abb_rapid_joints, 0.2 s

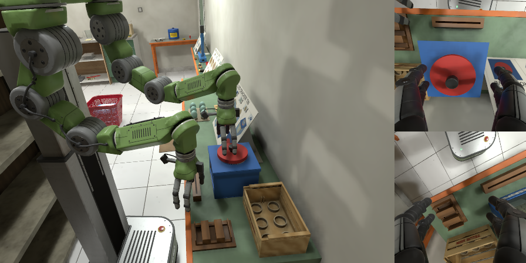R joints 6 -35 67 73 48 -131 -31, 409 -231 129, 1 0 -100, 30 95 0, 108, tips 18 -62 146, 18 62 147, -18 62 147, -18 -62 147. L joints -26 18 35 59 121 146 65, 536 -29 201, 0 0 -100, -13 99 0, 126, tips 18 72 147, 18 -72 147, -18 -72 146, -18 72 146. Torso joints 817. Base. Camera 504 -793 699, -9 86 -51, 100 6 -6
T_ROB_R: MoveAbsJ [5.7,-35.4,66.7,73.2,47.7,-130.9,-30.7], vmax, fine, tool0;
T_ROB_R: g_MoveTo 107.8;
T_ROB_R: Set_thumb [18.4,-61.9,146.3];
T_ROB_R: Set_index [18.4,61.9,146.8];
T_ROB_R: Set_middle [-18.4,61.9,146.8];
T_ROB_R: Set_ring [-18.4,-61.9,146.8];
T_ROB_L: MoveAbsJ [-26.4,18.2,34.9,59.2,121.1,146.5,65.0], vmax, fine, tool0;
T_ROB_L: g_MoveTo 126.1;
T_ROB_L: Set_thumb [18.2,72.0,146.5];
T_ROB_L: Set_index [18.4,-72.0,146.8];
T_ROB_L: Set_middle [-18.4,-72.3,146.5];
T_ROB_L: Set_ring [-18.4,72.2,146.4];
Set_torso [816.8];
Set_base [0.0,0.0,0.0];

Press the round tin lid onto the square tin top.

T_ROB_R: MoveAbsJ [5.7,-35.5,66.7,73.3,47.7,-130.9,-30.7], vmax, fine, tool0;
T_ROB_R: Set_thumb [18.4,-61.9,146.4];
T_ROB_R: Set_index [18.4,62.2,146.7];
T_ROB_R: Set_middle [-18.4,61.5,146.5];
T_ROB_R: Set_ring [-18.4,-62.1,146.8];
T_ROB_L: MoveAbsJ [-26.2,2.0,52.5,62.2,109.9,159.5,53.7], vmax, fine, tool0;
T_ROB_L: g_MoveTo 125.7;
T_ROB_L: Set_thumb [18.1,72.5,146.8];
T_ROB_L: Set_index [18.4,-71.9,146.8];
T_ROB_L: Set_middle [-18.4,-72.2,146.6];
